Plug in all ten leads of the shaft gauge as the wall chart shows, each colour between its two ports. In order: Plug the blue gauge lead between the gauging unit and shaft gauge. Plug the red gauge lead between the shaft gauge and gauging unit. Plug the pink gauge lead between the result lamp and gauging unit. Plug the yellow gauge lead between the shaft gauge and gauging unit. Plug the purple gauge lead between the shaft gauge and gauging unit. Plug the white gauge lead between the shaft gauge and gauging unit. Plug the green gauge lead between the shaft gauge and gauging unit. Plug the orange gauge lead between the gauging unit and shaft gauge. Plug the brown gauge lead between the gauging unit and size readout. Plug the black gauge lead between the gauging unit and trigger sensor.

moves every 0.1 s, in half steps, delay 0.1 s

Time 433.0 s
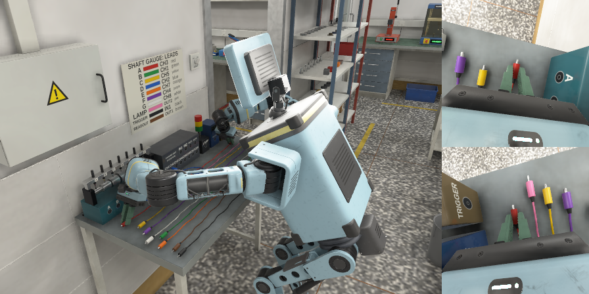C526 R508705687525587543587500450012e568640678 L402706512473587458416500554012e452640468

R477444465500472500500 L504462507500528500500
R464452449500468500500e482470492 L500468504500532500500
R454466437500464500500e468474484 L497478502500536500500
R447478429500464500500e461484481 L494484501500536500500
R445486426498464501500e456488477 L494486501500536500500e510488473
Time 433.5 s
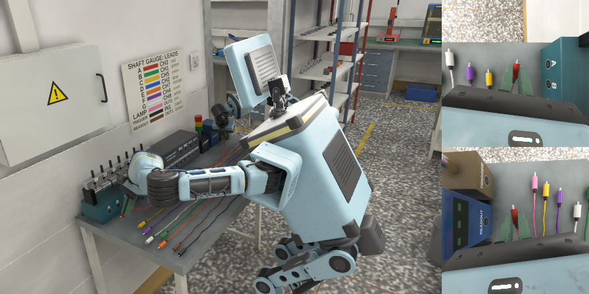C526 R499693675512586549597500477012e562633675 L403697514462587467435500576012e455637461

R447494425500464500500 L496490500500536500500
R446492423500462500500 L495488503500536500500
R447496420498462501500 L496490500500536500500
R447496420498464501500 L494490501500536500500
R445496421500464500500 L494492501502536499500
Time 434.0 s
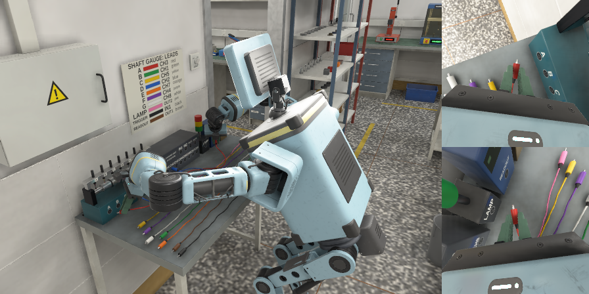C526 R485691654494587550599500511012e549632667 L401695514453586482464500593012e458636453

R444496419500464500500 L494492501502538499500
R446496418498462501500 L495494499500538500500
R447496420498462501500 L496494500500536500500
R448496419500464500500e460490459 L496494500500536500500
R447496417500464500500 L494496501500536500500
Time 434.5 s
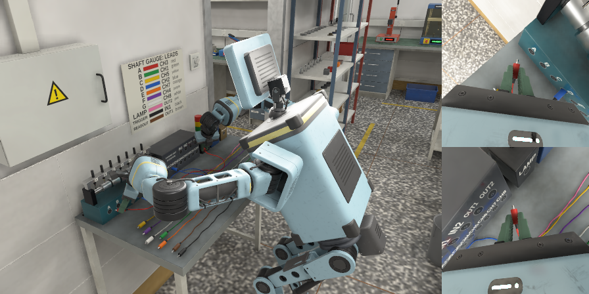C526 R470690632478587545590500544012e537631657 L400692514450587499497500600012e463638445

R447494417500464500500 L496498500500536500500
R447496420498464501500 L496500500500536500500e516500479
R450502425498462501500 L496504500500536500500
R454512432498462501500 L494508501500536500500
R464528449499466503500 L489520502500534500500
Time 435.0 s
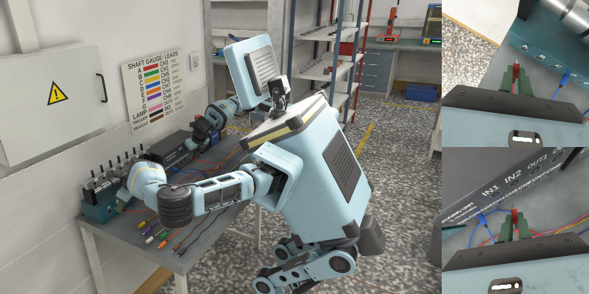C526 R456690611464587534569500572012e527632645 L398693514452586516531500595012e466639440

R473540469501470502500 L487530501500532500500
R484538484500476500500 L491530501500524500500
R491526492500484500500 L494524501500514500500
R492512498 L494514501500506500500
R492504502 L493504504
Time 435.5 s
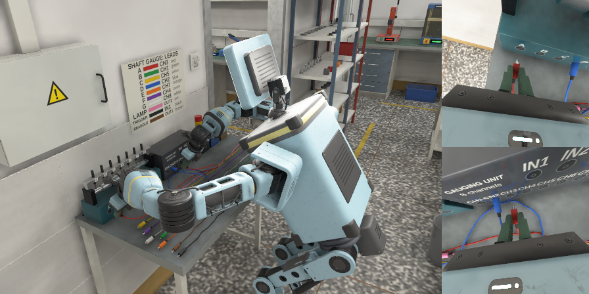C526 R450698604457586526552500586012e526637644 L396699515457586526551500586012e466641440

R495502503 L495500503
L497500502
hold
hold
hold
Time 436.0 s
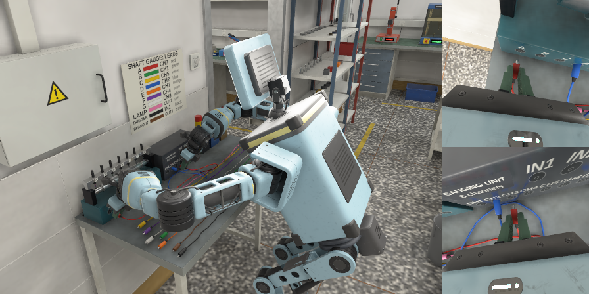C526 R449698605457587526552500586012e526637644 L395699515457586526551500586012e466641441

hold
R494500506 L494498506
R488500512 L488498512
R485502511 L485498511
R488502507 L486500508
R488500507 L488500507
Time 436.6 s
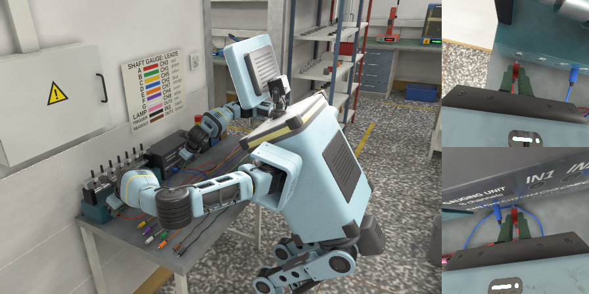C526 R447698607457587526552500586012e525637643 L392699517457586526551500586012e464641443

R487500510 L486500508
R485500511501500502500 L485500511
R482498513 L482500513501500502500
R480500517502500503500 L480498514502502503500e490494515
R476500519 L477498516503502505500e494492510
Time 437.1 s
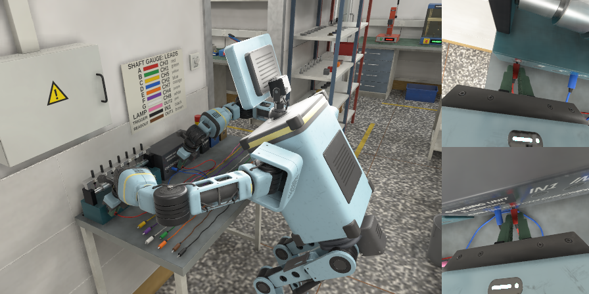C526 R444698608458587526551500586012e525638643 L389699519457587526551500586012e462640447

R480500517503500505500
L484498512
hold
hold
hold
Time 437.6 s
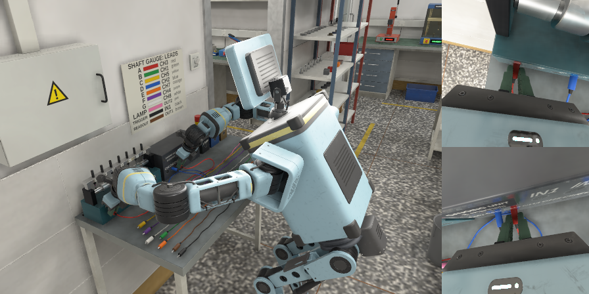C526 R444698608457587526551500586012e525638642 L389699519457587526552500586012e461640447

R488500511 L489498509502500503500
R494500506500500504500 L494498506
R499500503501500502500 L500498500501500502500
R504500500500500500500 L503498498
R504500500 L504498500500500500500
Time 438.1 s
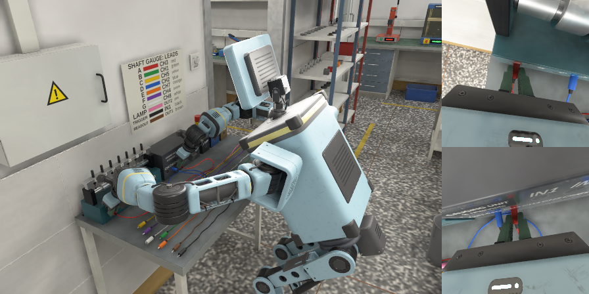C526 R444698608457586526551500586012e525638643 L389699519457586526552500586012e462640446

R504500500 L504498500
hold
hold
L502498499500500500500
hold
hold
hold
L502498499
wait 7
R505500497499500498510 L500498500500500500510
hold
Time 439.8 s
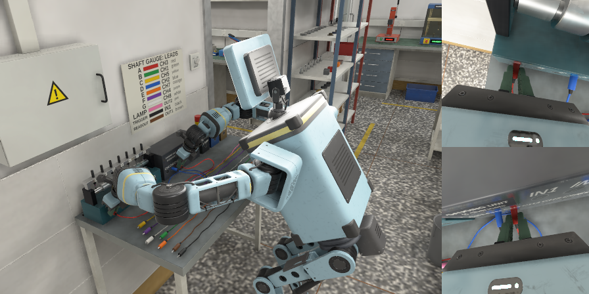C526 R444698608456586526551500586012e525638643 L389699519457586526551500586015e462640446

hold
hold
R501498502500502500500 L502500499
R506488499500504500500 L509490495500496500500
R515476494500508500500 L517478490500492500500
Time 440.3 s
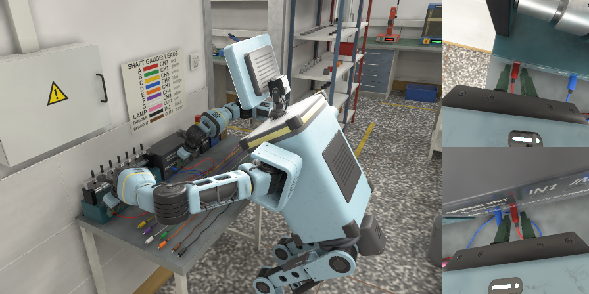C526 R445698608457587526552500585022e525637643 L389699519457586525551500586022e462640446

R534462499500518500500 L527466491500482500500
R552454514500528500500 L536462495500472500500
R564462539500534500500 L541466506500468500500
R570478561502536499500 L540478514500464500500
R568492574501536497500 L537488520500464500500
